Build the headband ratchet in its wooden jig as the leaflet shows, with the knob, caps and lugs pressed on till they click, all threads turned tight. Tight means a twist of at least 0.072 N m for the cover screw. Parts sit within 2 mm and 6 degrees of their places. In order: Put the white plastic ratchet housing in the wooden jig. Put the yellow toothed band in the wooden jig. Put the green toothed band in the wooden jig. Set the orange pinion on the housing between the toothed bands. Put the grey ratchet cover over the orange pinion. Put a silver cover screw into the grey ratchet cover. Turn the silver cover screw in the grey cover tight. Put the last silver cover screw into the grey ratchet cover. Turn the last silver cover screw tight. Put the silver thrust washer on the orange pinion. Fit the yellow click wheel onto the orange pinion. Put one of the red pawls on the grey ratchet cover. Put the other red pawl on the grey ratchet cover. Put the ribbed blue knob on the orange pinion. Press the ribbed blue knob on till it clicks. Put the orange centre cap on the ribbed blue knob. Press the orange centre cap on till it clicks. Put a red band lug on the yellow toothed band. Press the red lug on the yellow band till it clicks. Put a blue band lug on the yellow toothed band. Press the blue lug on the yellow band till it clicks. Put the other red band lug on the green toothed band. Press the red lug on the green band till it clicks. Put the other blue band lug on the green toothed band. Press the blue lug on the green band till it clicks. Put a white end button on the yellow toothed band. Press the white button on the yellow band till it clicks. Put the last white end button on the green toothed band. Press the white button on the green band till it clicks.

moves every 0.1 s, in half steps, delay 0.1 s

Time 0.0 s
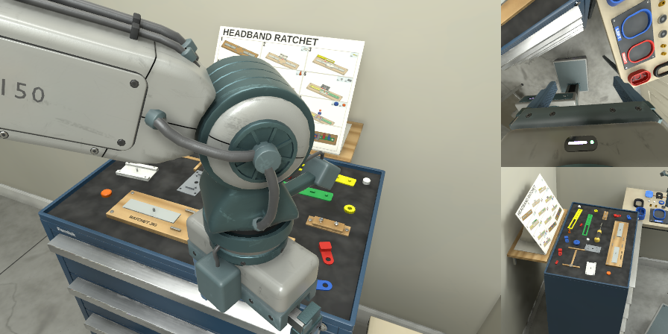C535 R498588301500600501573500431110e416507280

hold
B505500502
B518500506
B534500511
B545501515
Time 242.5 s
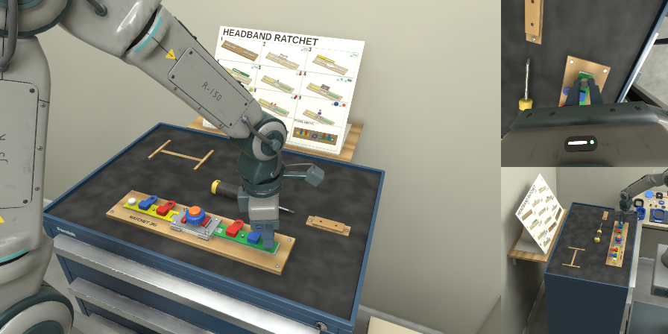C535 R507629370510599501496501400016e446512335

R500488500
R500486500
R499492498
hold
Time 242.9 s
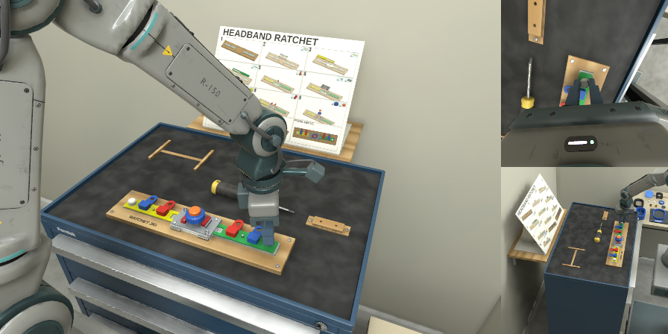C535 R507627370510599501496502400016e445511334

R502502499
R502504499
R500508500
R500508500
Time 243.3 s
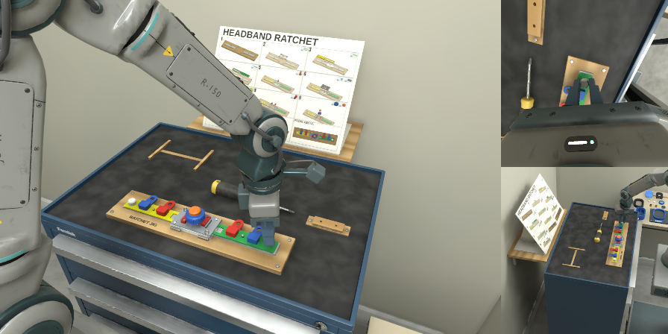C535 R507628370510599501496502400016e446511334

R500508500
R500506500
hold
hold
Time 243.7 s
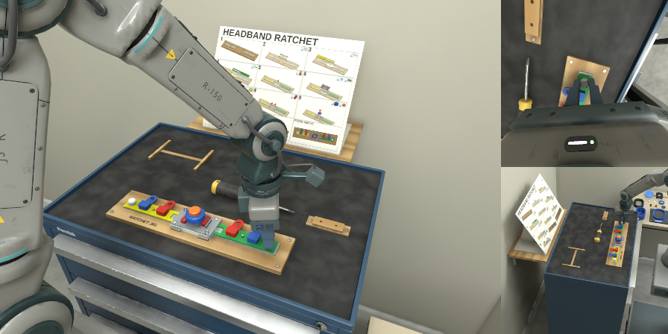C535 R507629370510599501496501400016e446511335

hold
R500492500
R500484500
R500488500
R500496500
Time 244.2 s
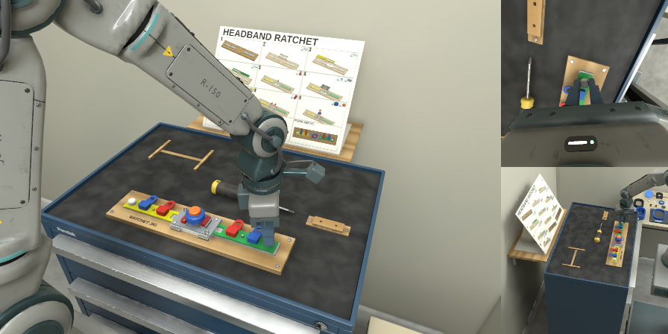C535 R507627370510599501496502400016e446511334

hold
R500502500
R500506500
R500510500
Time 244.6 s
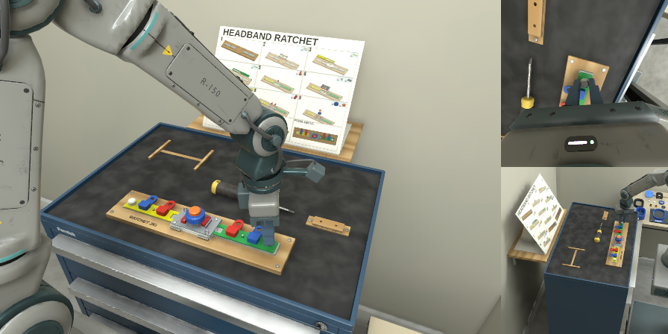C535 R507627370510599501496502400016e445511334

R500510500
R500508500
hold
hold
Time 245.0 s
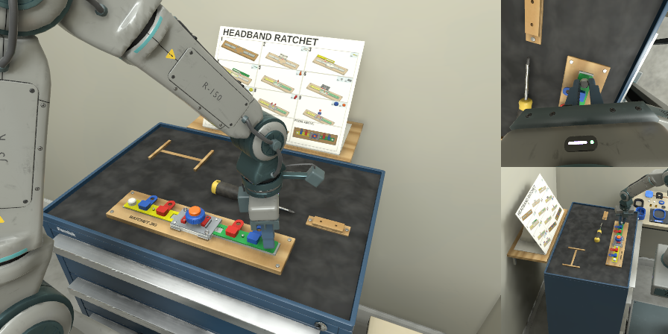C535 R507629370510599501496501400016e446512335

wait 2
R500492500
R500484500
R499486498
R501496497
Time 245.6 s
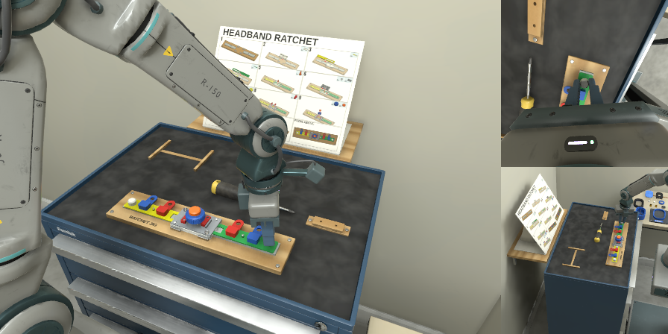C535 R507627370510599501496502400016e446511334

R502502499
hold
R500506500
R500508500
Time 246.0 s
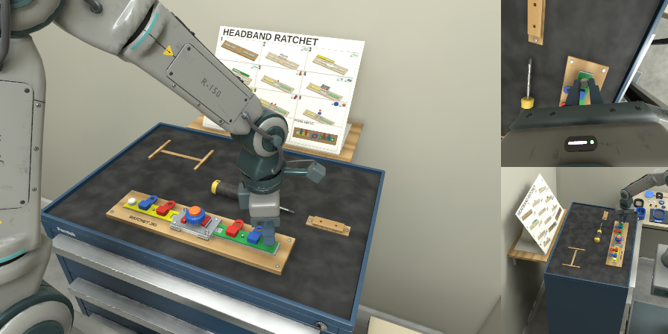C535 R507627370510599501496502400016e446511334

R500510500
R500508500
hold
hold
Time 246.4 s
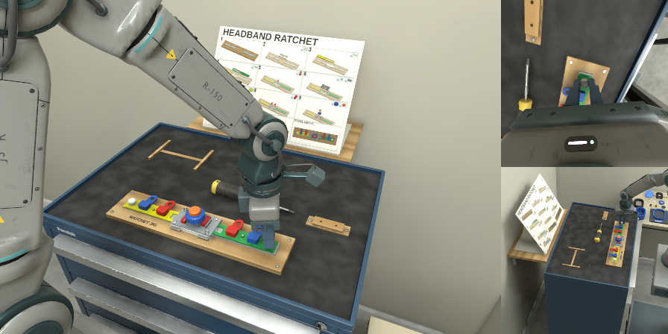C535 R507629370510599501496501400016e446512335

hold
R500492500
R500484500
R498488501
hold
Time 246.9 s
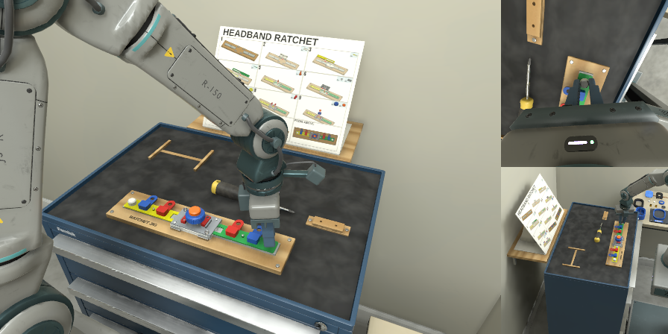C535 R507627370510599501496502400016e446511334

hold
R499502498
R499506498
R500508500
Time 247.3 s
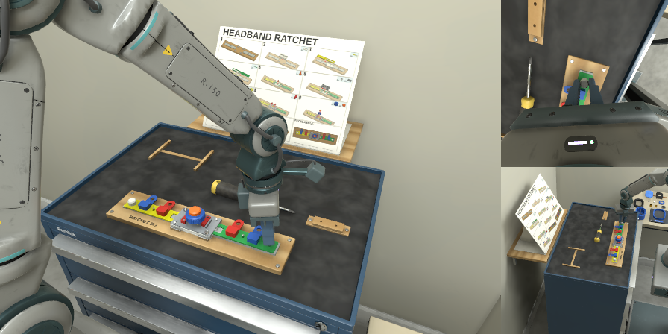C535 R507627370510599501496502400016e446511334

R500508500
R500508500
hold
hold
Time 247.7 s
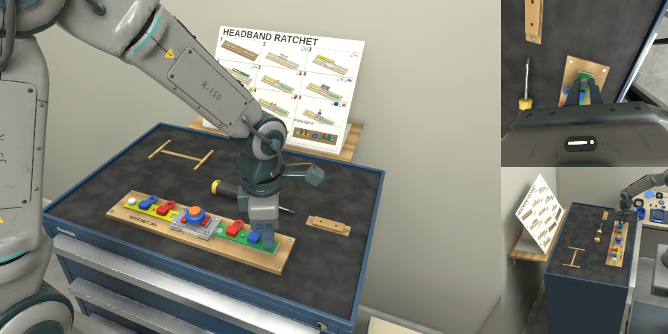C535 R507629370510599501496501400016e446511335

R500490500
R502482499
R504484500
R509494500
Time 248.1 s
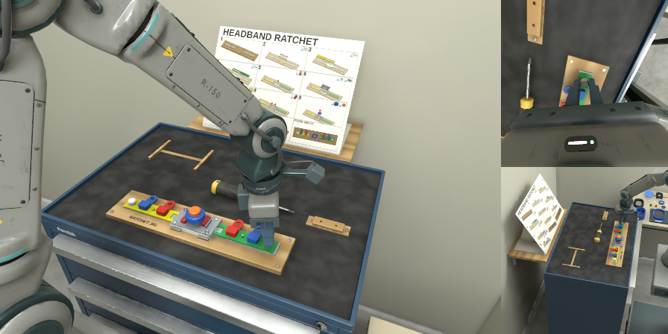C535 R507627370510599501496502400016e445511334

R511498499
R508498498
R504498500
R503500501
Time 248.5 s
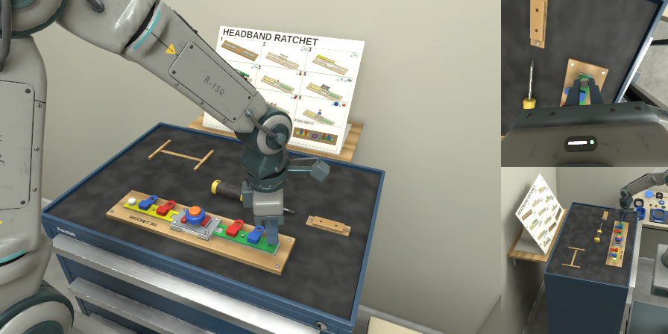C535 R509626369510599501496502400016e446511334

hold
hold
R496502500
R489504501
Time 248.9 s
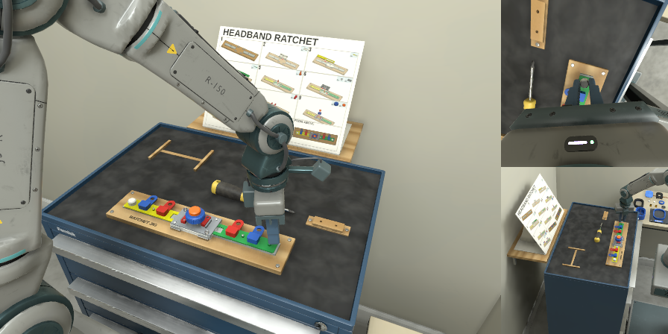C535 R509626370510599501496502400016e446511334

R488504499
R491504500
R496504500
R500504500
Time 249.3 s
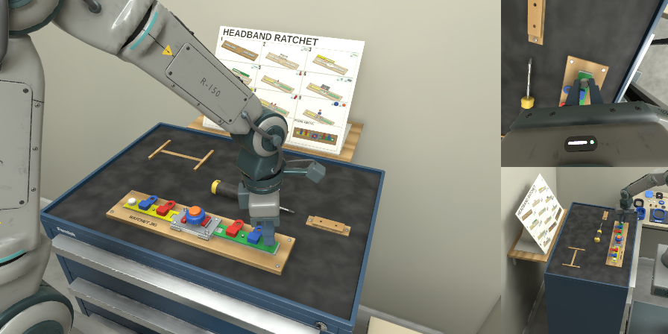C535 R507627370510599501496502400016e445511334

R500506500
R500508500
R500510500
R500508500
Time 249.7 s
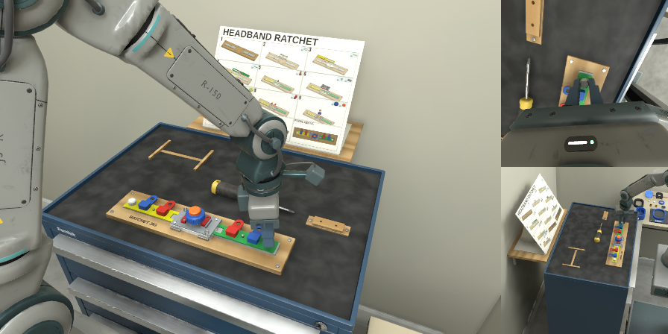C535 R507629370510599501496501400016e446511335

R500504500
hold
R500502500498500501500
hold
hold
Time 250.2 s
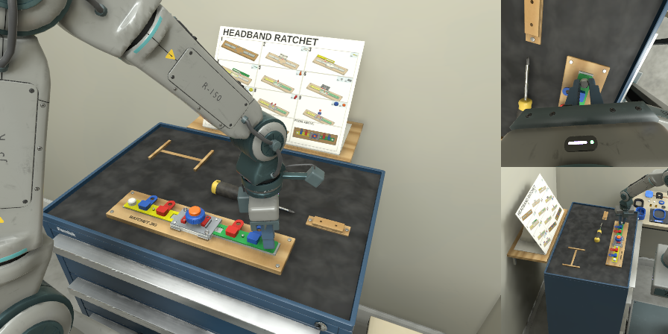C535 R507629370510599501496501400016e446512335

R500494500
R499486498
R499488498
hold
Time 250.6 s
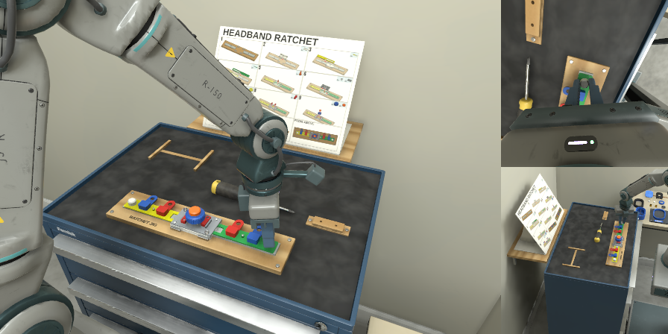C535 R507627370510600500496501400016e445511334

hold
hold
R500504500
R502508499
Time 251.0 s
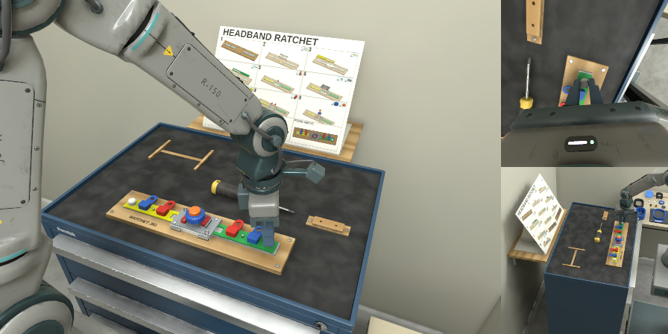C535 R507627369510600500496501400016e446511334

R502510499
R500508500
hold
hold
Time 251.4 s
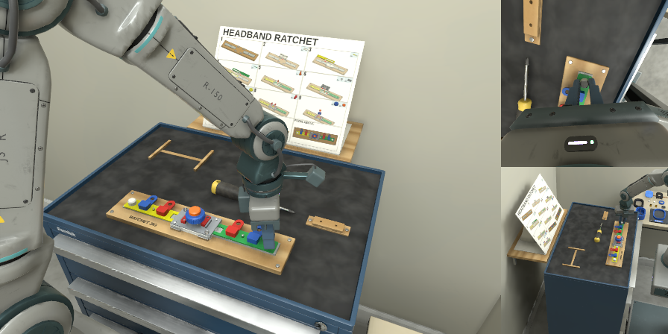C535 R507629369510600500496501400016e446512335

R498494501
R498488501
R500488500
hold
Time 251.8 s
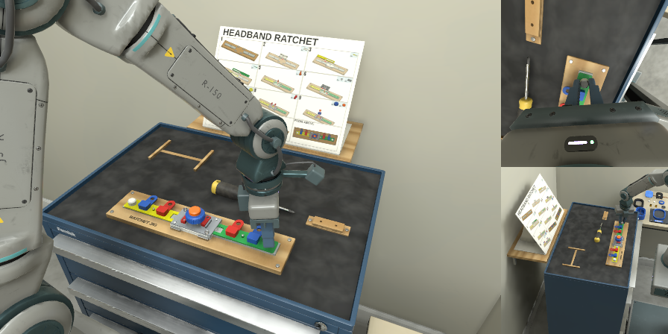C535 R507628370510600500496501400016e446511334

hold
R500504500
R500506500
R500508500
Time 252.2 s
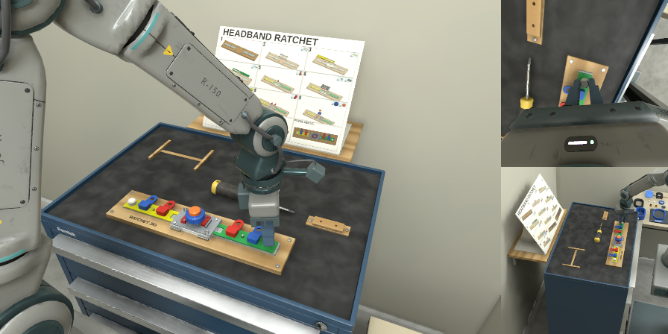C535 R507627370510600500496501400016e446511334

R500508500
R500508500
hold
hold
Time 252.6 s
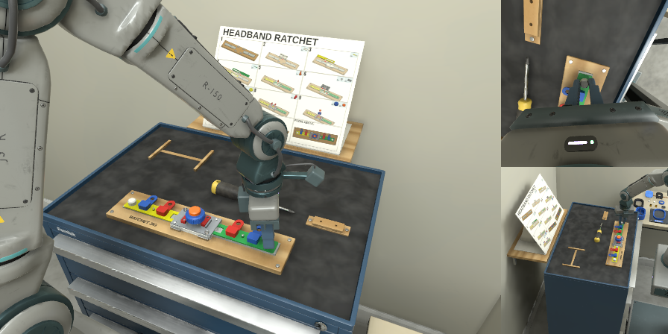C535 R507629370510599500496501400016e446512335

R498494501
R498486501
R500488500
R500496500
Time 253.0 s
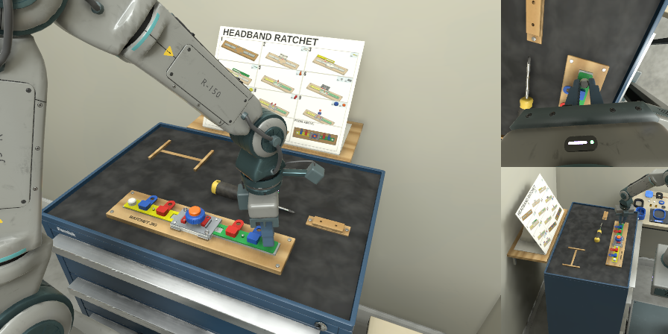C535 R507627370510600500496501400016e445511334

hold
R500502500
R500506500
R500508500
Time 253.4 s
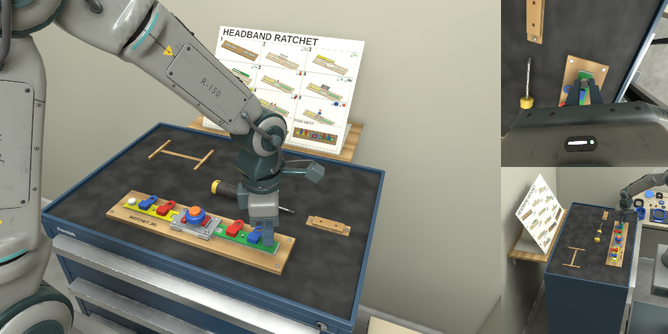C535 R507627370510600500496501400016e445511334

R500510500
R499508498
R500504500
hold
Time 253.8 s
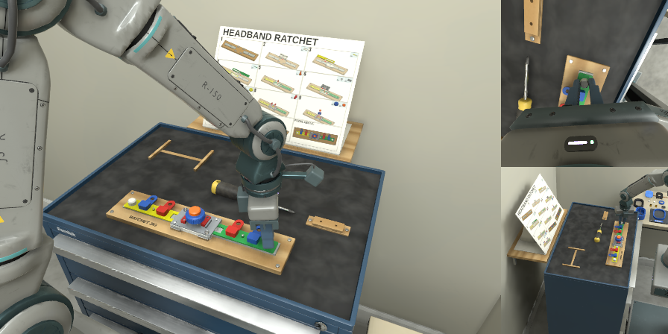C535 R507629370510599500496501400016e446511335

hold
R500494500
R500488500
R502488499
R503496501
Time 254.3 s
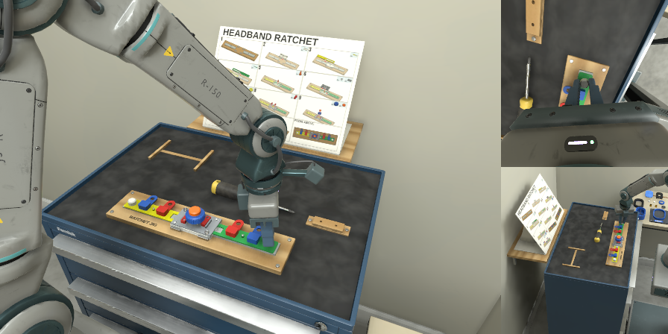C535 R507627370510600500496501400016e446511334

hold
R503502501
R500506500
R500508500
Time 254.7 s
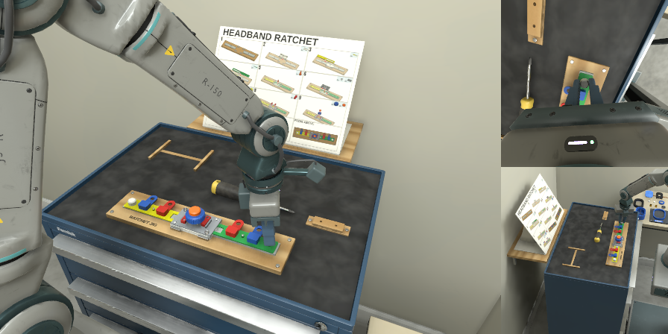C535 R507628370510600500496501400016e446511335

R500508500
R500508500
hold
hold
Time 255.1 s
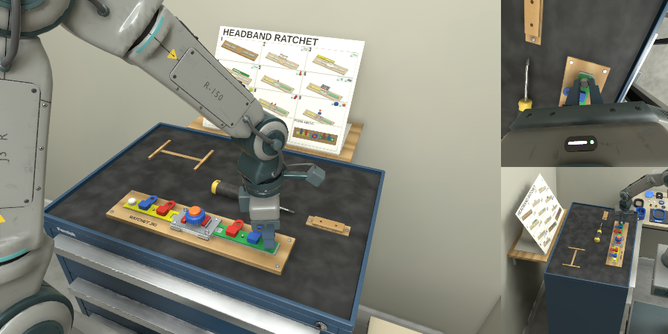C535 R507629370510600500496501400016e447512336

hold
hold
R500502500501500497500
hold
R500502500
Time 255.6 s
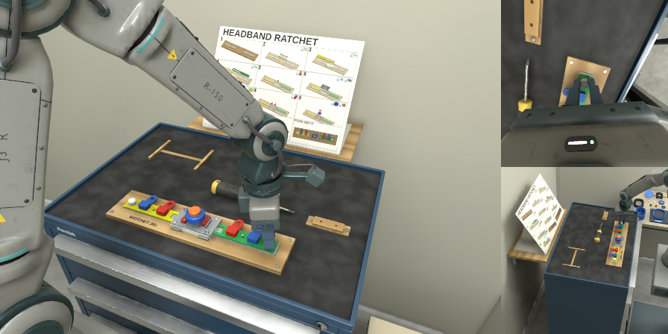C535 R507630370511599501496501400016e446512336

R500504500
hold
hold
R500500500500500500510
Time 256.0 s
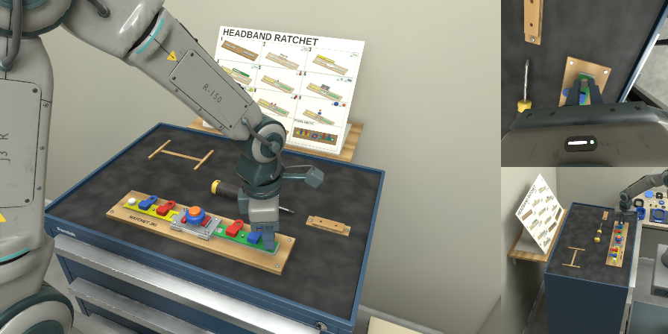C535 R507630370511599501496501400016e447512336

R500500500500500500509
hold
hold
hold
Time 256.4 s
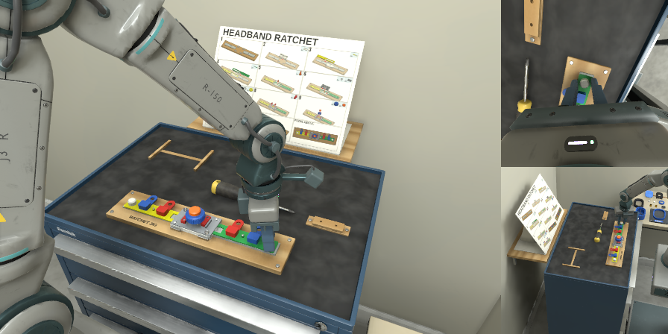C535 R507630370511599501496501400025e447512336

R499492498
R499484498499500503500
R502488499501500511500
R503496501501500520500
R501500502501500515500
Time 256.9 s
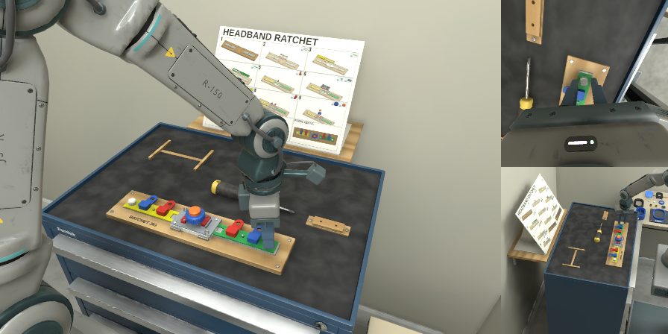C535 R507628370508600501496501400025e447512335

hold
hold
R500500500500500500482
hold
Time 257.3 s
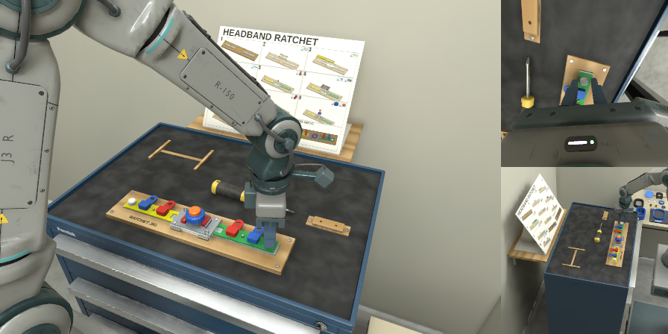C535 R507628370501600501496501400025e449512336

hold
hold
hold
hold
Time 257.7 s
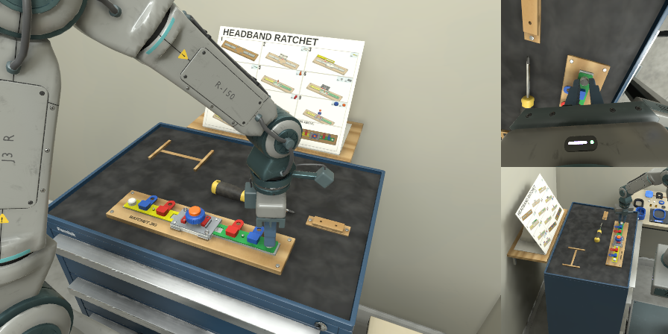C535 R507628370501600501496501400005e449512336

hold
R500506500
R500514500
R500520500
R500524500
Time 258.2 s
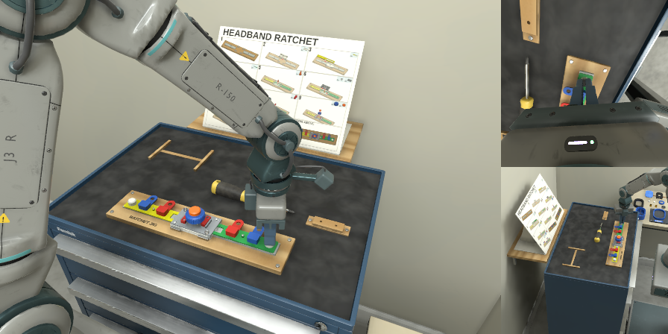C535 R507629370501600501495501400005e450513337

R500528500
R500534500
hold
hold
R500512500
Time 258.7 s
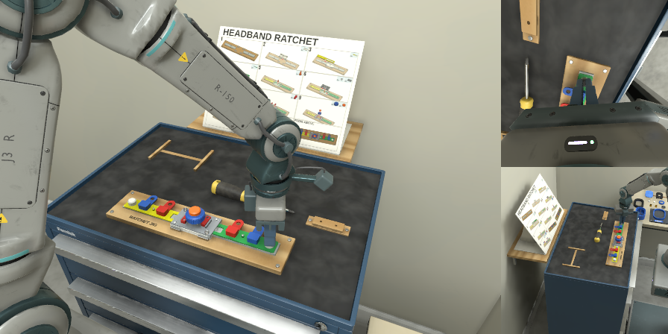C535 R507629370502600502495502400005e450513337

R500486500
R500448500
R500414500
R501408502
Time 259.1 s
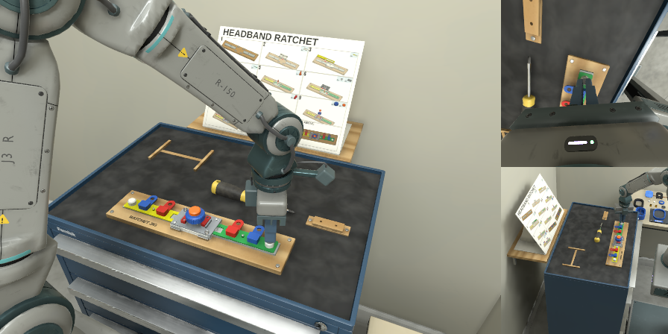C535 R508624370501600501496501400005e447512334

R503418505500500500540
R504436509500500500540
R504456509500500500540
R503480507500500500525
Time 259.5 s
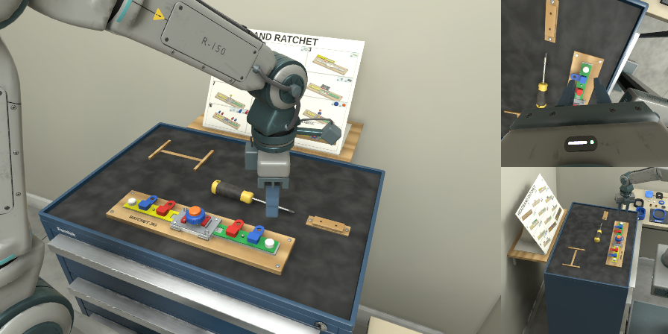C535 R508605371501600501496501400058e442509327

R501494502
hold
hold
R500502500
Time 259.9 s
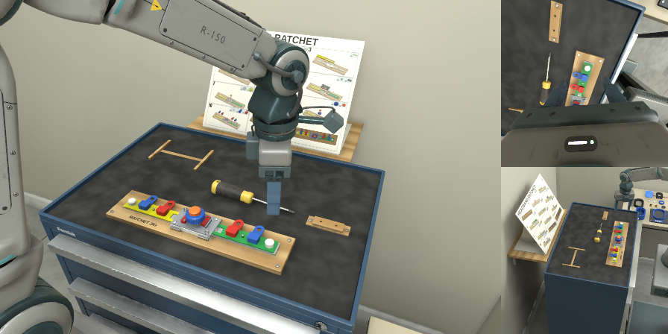C535 R508604372501600501496501400070e441509327

hold
hold
R498502501
hold
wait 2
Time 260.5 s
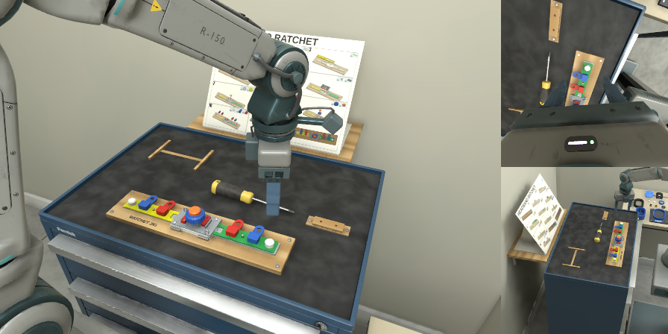C535 R508604372501600501496501400070e441509327

hold
hold
hold
hold
